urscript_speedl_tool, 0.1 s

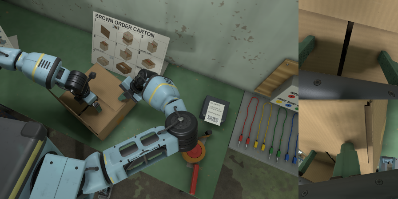R -139 913 415, -62 78 -6, 67 49 -57, 0. L -285 924 395, 1 100 1, 77 0 -64, 110. Base. Camera 1054, 0 91 41, 100 0 0

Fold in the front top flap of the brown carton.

speedl(in_tool([0.000, 0.000, 0.000, 0.00, 0.00, 0.00]), a=5) # right
rq_move(252) # right
speedl(in_tool([0.000, 0.000, 0.000, 0.00, 0.00, 0.00]), a=5) # left
rq_move(0) # left
set_base([0.000, 0.000, 0.00])
